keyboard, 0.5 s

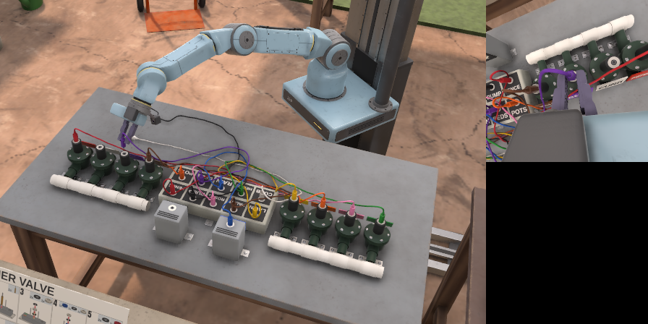R -308 1112 1237, -37 70 -62, -88 -5 47, 13. Base. Camera 1268, 2 69 72, 100 -3 0

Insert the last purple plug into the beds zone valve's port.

> a1 f1 s1 x13
